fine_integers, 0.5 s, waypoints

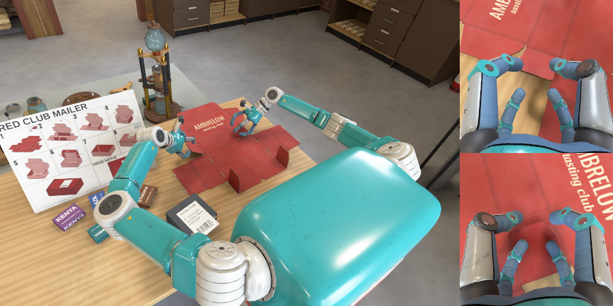R 629 -197 32, 21 65 -73, 52 -71 -48, 44, tips 0 -30 123, 30 0 123, 0 27 122, -24 0 122. L 609 62 76, 25 -69 -68, -50 -70 52, 47, tips 0 30 123, 30 0 123, 0 -30 123, -30 0 123. Base. Camera -119 420 861, 55 -43 -71, -55 -83 8
62858,-19670,3155,-23840,-5859,-5144,4380,0,-2980,12334,2958,0,12308,0,2741,12199,-2440,0,12151,60927,6216,7596,23326,-5137,5646,4663,0,2956,12309,2988,0,12285,0,-3048,12331,-2994,0,12285,0,0,0

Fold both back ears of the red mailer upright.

62803,-19686,2085,-23842,-5858,-5078,4988,0,-2998,12319,3026,0,12287,0,3289,12499,-4004,0,12576,62544,1569,6576,23392,-4864,5784,4600,0,3027,12297,2983,0,12285,0,-3025,12321,-2935,0,12269,0,0,1
